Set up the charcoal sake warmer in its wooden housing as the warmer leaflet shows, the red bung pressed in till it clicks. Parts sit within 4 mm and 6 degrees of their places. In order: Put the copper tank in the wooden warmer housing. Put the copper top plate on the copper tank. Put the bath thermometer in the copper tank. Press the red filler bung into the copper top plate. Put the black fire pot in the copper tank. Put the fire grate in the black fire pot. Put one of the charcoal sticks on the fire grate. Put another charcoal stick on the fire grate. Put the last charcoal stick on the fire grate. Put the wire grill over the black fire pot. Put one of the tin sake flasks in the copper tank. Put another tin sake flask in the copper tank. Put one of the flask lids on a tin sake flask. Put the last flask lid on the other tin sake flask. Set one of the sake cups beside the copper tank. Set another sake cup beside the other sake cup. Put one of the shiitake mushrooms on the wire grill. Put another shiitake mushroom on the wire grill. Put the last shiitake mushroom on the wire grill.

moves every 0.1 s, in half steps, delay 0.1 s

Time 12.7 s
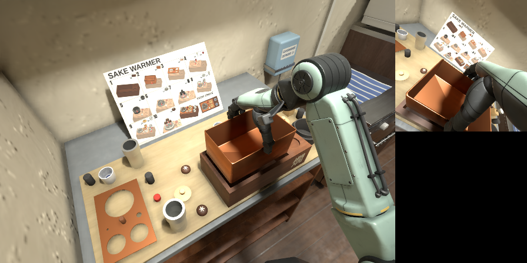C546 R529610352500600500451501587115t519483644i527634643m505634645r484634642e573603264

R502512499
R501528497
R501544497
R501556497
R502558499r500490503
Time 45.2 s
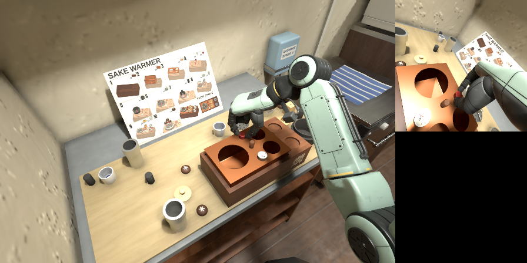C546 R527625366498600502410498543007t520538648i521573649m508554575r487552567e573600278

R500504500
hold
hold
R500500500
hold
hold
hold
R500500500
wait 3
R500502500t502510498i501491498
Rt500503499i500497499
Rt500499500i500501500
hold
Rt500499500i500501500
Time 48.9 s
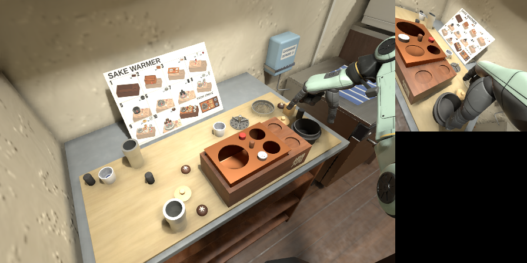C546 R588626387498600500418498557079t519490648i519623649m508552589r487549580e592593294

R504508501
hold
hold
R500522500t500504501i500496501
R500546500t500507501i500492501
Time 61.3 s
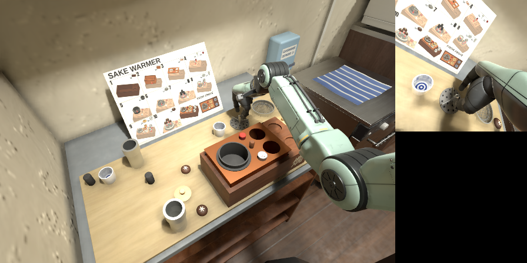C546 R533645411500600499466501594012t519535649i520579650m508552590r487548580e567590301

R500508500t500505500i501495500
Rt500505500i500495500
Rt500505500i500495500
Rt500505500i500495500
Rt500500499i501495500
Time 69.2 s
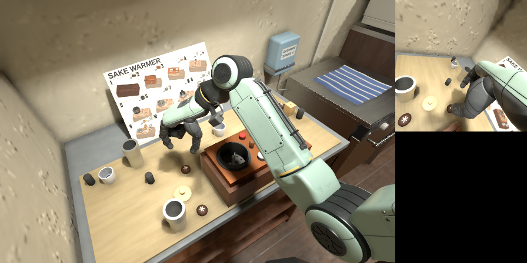C546 R478618348495599489404498528032t519521649i519591650m508552590r487548579e556596284

R405530505493506504500
R411542505493508504500
R422550504493508504500
R446554502497506503500
R471552501
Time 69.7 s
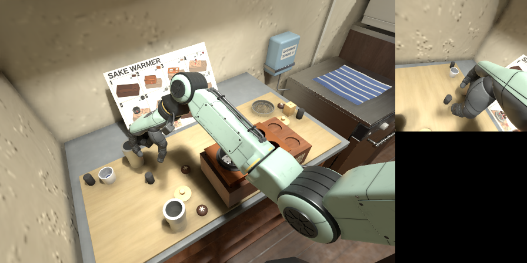C546 R453628349492598481406499533032t519521649i519591650m508552590r487548579e544590290

R489532499501502504500
R498510501
hold
hold
R499526498t500502500i500499500
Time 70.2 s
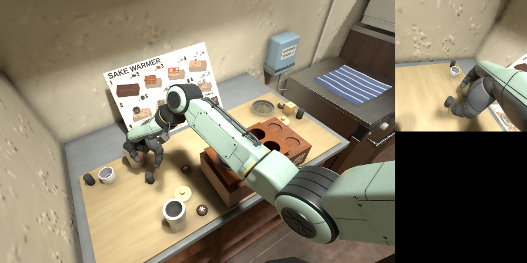C546 R451634349491598481406498534032t519521649i519591650m508552590r487548579e543589290

R498550494t500505500i500495500
R497556490t500505500
R497550490t500505500i500495500
R498536492t500504500i500495500
R498520494t500504500
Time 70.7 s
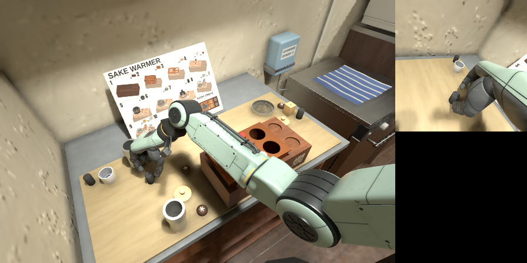C546 R450646347491598481406498534023t519527649i520586650m508552590r487548579e543590289

R497508497t500504500i500495500
Rt500504500i501495500
R500500500t500504500i501495500
Rt500504500i501495500
Rt500504500i500495500
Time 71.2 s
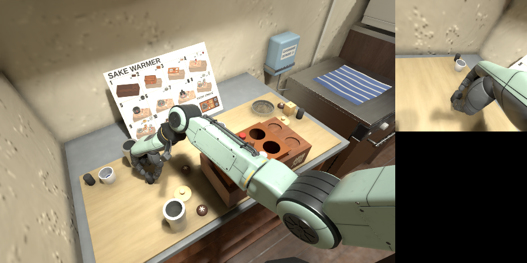C546 R450648347491598481406498534014t520532649i521578650m508552590r487548579e543590288

Rt500504500i500495500
Rt500500499i500499500
Rt500504499i500496499m500500499
Rt500508498i501493498m500500496r500501497
Rt501511498i502490497r500500496
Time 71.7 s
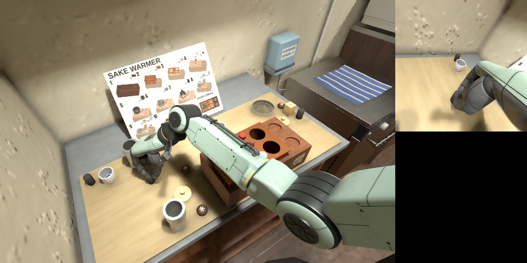C546 R450648347491598481406498534011t519534648i521575650m508552589r487548579e543590288

R500494500m500500496
R502472499t501510498i501490497m500500496r500500497
R508446499m500500496r500500497
R527424500498500501500m500500496r500500497
R548412499496500499500m500500496r500501497
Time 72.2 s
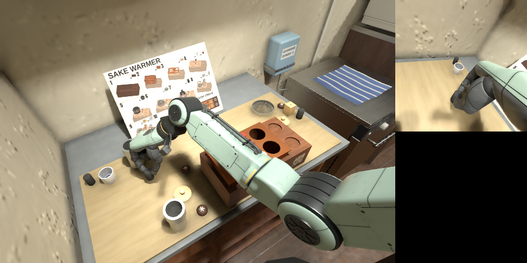C546 R451639347490598481406497535009t519536649i521575650m508553583r487548573e544591288

R568416497496498499500m500500496r500501497
R583428497494498500500
R591440496m500501497r500501497
R597446496494498500500
R601454495494498500500
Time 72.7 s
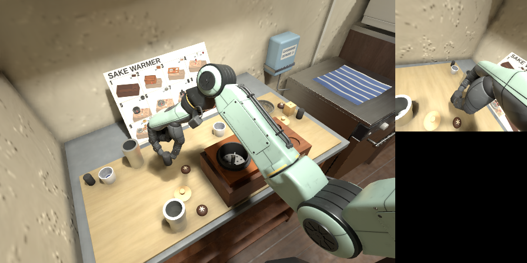C546 R472619346489597479406497534010t519536649i521575650m509553577r487550569e553594286

R603460495494498500500m500501499r500502499
R605466494494498500500
R606470496494498500500
R608480497493498498500
R608490495493498498500
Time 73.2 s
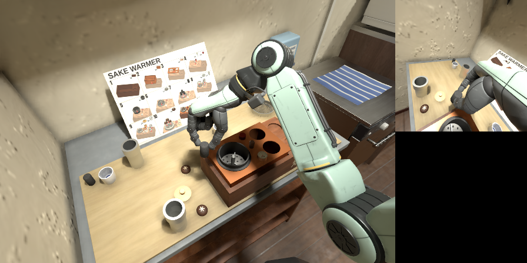C546 R500609344488596475406497534010t519536649i521575650m509554576r487552568e564597283

R587512496
R558528498
R529524497
hold
hold
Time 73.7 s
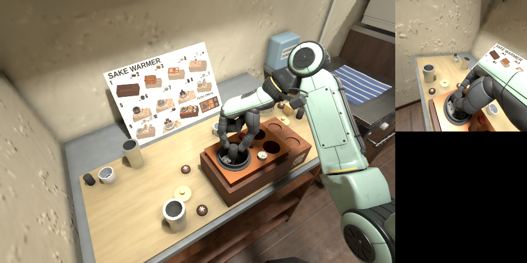C546 R517612343488595472406498533010t519536649i521575650m509554576r487552568e571599280

hold
R503502501501494502500
R503504501503490503500
R501506502
R500512500500498500500
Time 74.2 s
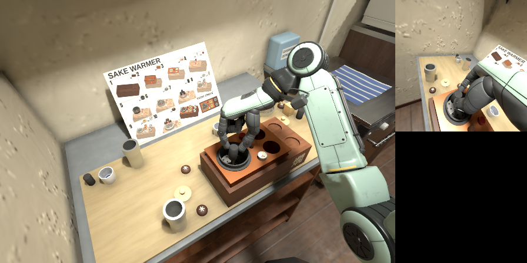C546 R517613344488596473404496529010t519536649i521575650m509554576r487552568e571599280

R500530500
R500546500
R502550499
R501546497
R500532500
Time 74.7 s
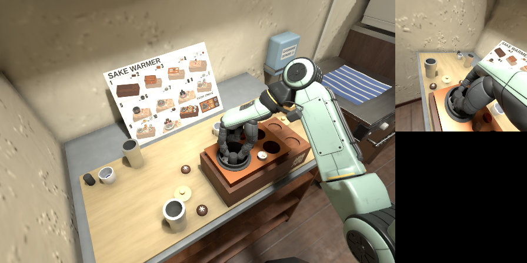C546 R517623344489595472404497528010t519536649i521575650m509554576r487552568e572600277

R500520500
R500510500
hold
hold
Rt501508498i501493498
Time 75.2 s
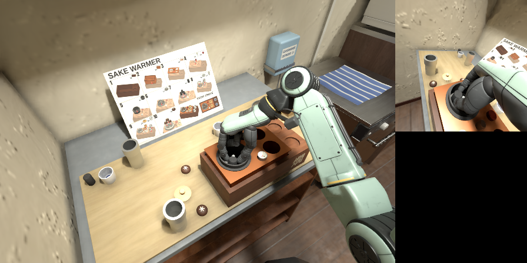C546 R517627344489595472404497528010t519536649i521575650m509554576r487552568e572600276

Rt500503499i500498499
Rt500499500i500501500
hold
Rt500499500
Rt500499500i500501500
Rt500498500i499502500
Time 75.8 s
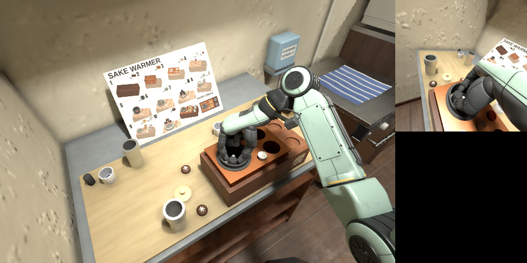C546 R517627344489595473404497528013t519534649i521576650m509554576r487552568e572600276

Rt500498500
Ri500502500m500498503r500498503
R500496500m500498504r500498505
R500480500t501496500i500505500m500499503r500499506
R497460499t501492500i499508500m499500508r500499506
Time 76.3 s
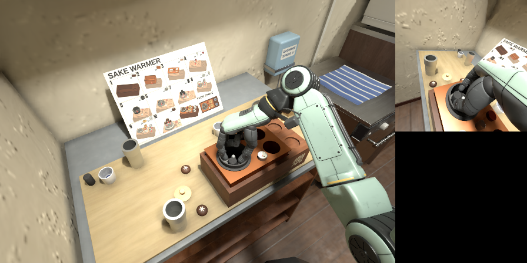C546 R517626344489595472404497528015t519532649i521579650m509553579r487550571e572600276

R487448500t501490500i499510500r500499506
R473446502500502500500i499508500m500500504r500498505
R442458504499512503500t500496500m500500503r500499503
R413474502497522503500m500500503
R400484502497528503500m500500504r500500501
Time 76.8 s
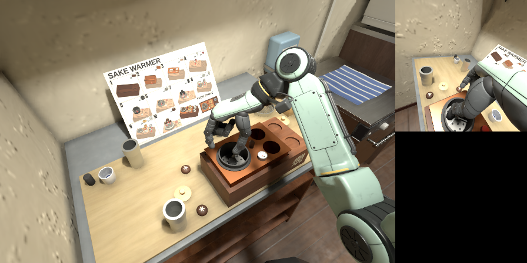C546 R508614344486595473406496534031t520522649i519591650m508552587r487548579e570599280

R396490503499530503500
R398496503499532503500
R398500503497532505500
R398502503497530505500
R396504503499530504500
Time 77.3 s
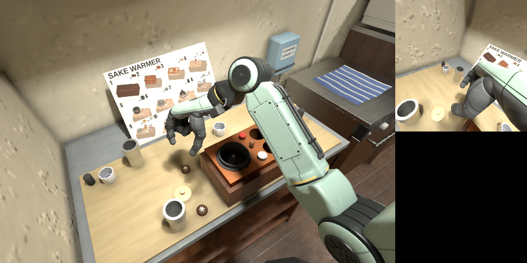C546 R479612345477594475420496559032t520521649i519591650m508552590r487548580e561598279

R396506503499532504500
R398506501499532504500
R398508501499530503500
R398510503499530503500
R396512503499532504500
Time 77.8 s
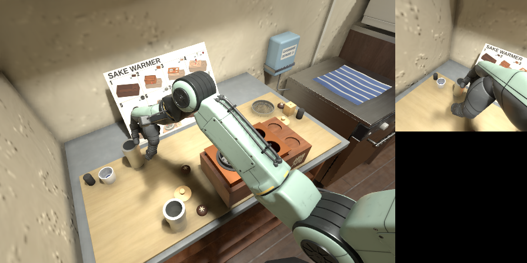C546 R451614346469593480439497579032t520521649i519591650m508552590r487548580e549595280

R396512503501532504500
R398514503501530502500
R398518501499530503500
R402522502499530504500
R408526502501528504500
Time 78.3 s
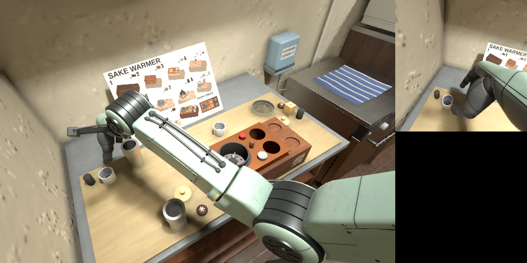C546 R422618347462592487464498593032t520521649i519591650m508552590r487548580e531587282

R427532502501518502500
R446536502
R471526501
R492510501
hold
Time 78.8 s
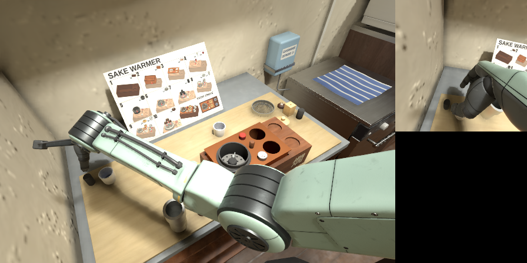C546 R407625348460591491474498597032t520521649i519591650m508552590r487548580e517577284

hold
hold
R500508500e500508500
R500524500e500524500
R500538500e500538500
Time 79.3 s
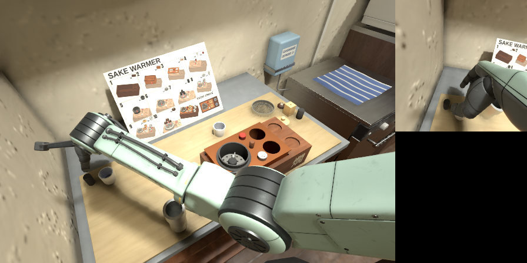C546 R407626348460591491474498597032t520521649i519591650m508552590r487548580e517578283

R500542500e500542500
R500536500e500538500
R500522500e500524500
R500506500
hold
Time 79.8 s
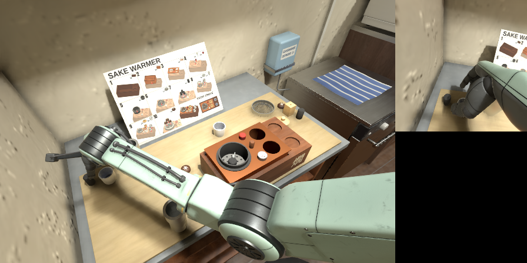C546 R407635348460591491474498597032t520521649i519591650m508552590r487548580e517587283

hold
hold
R491508499t500502500i500498500
R483514499t500505500i500495500
R479514498500502500500i500495500
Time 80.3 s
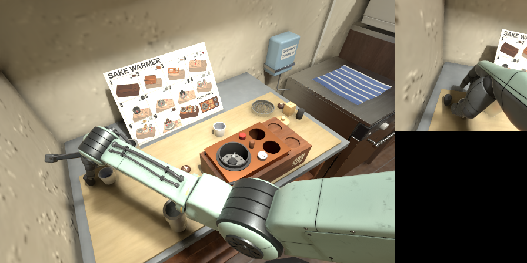C546 R406636348460591491474498597030t520522649i519590650m508552590r487548580e517586284

R480518498t499505500i500495500
R478532497t500502500m500500499
R477548495t500506499i501493499m500500497r500500497
R482542495t500501500i500499500m499500500r500500501
R489530497m500500501r500500501
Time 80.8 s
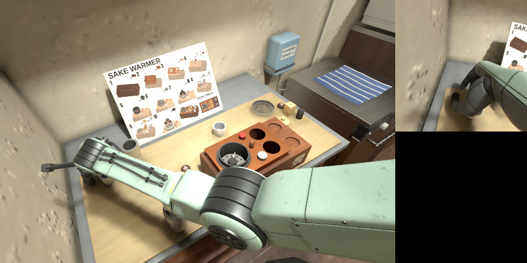C546 R400645347460591491475498597019t520529648i520582650m508552588r487548578e510580285

R496514499m500500502
hold
R500498500
hold
hold
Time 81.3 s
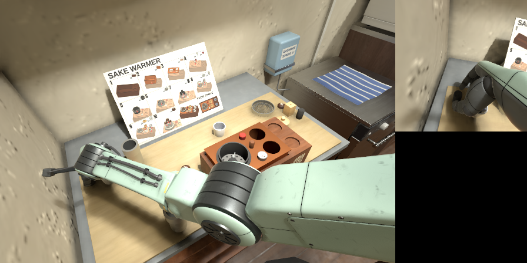C546 R399647347460591492475498597021t519528649i520584650m508552589r487548580e508577286

Rt500502500i500498500
Rt500506500i500494500
hold
Rt500505500i501494500
Rt500504500i501494500
Rt500504500i501494500
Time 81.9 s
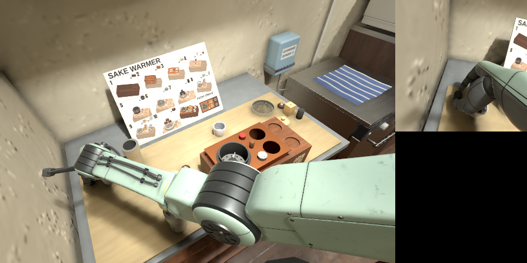C546 R399647347460591492475498597013t520534649i520579650m508552589r487548580e508577286

Rt500500499i500498500
Rt500504499i500496499m500500499r500500499
Rt501508497i501492497m500500496r500500496
Rt501511498i501490497
R500496500m500500496r500500496
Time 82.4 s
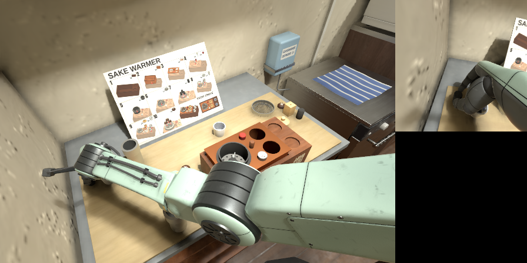C546 R399647347460591492475498597010t519535648i521575650m508552588r487548579e508577286

R502474499t501511498m500500496r500500497
R504448499m500500496r500500497
R510426499500508500500i502490497m500500496r500500497
R518418498501516502500m500500496r500501497
R529416497501520502500
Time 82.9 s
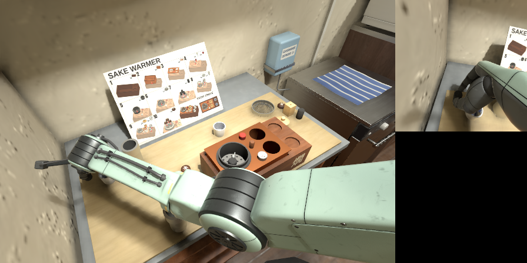C546 R400637347460591493478498597009t520536649i521575650m508553582r487548573e511581284

R541418497500522500500m500500497r500501497
R554422500501524502500m500501497r500501497
R571430500501526502500
R586440500500528500500
R593450502500528500500m500501499r500502499
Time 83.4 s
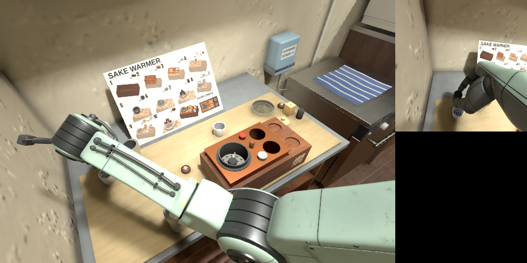C546 R413615347456590503499496600010t520536649i521575650m508554577r487550569e517589279

R599460502500528500500
R603470501500528500500
R604478503500528500500
R604484503500528500500
R606488502500528500500
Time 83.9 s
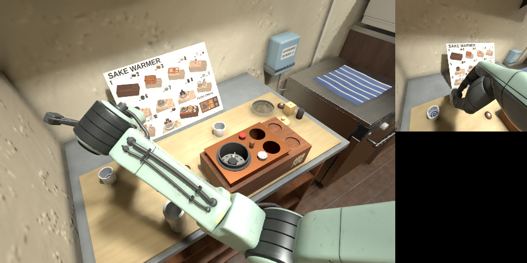C546 R440605348457589515525496597010t520536649i521575650m508555576r487552568e529598275

R608494502500528500500
R608498502501528502500
R608500502501528502500
R608504502500528500500
R608506502500528500500
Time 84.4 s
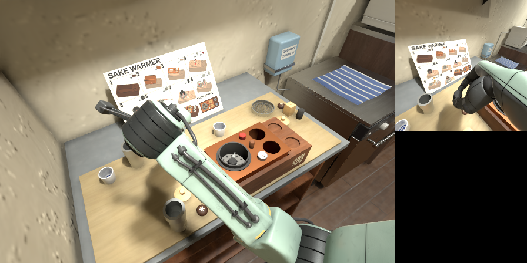C546 R469603348459588526549497587010t520536649i521575650m508555576r487552568e542605271

R606510502500528500500
R606512502500530500500
R606516502500530500500
R604522503500526500500
R595528503502520499500
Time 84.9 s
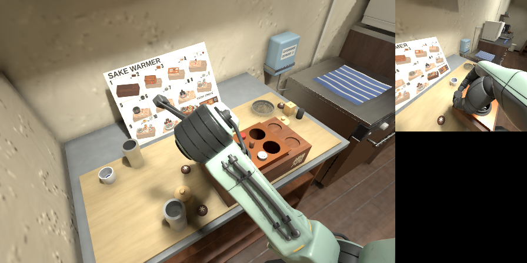C546 R499605349466587536570499571010t520536649i521575650m508555576r487552568e556610265

R574532502502512499500
R549528501
R521514502
hold
hold
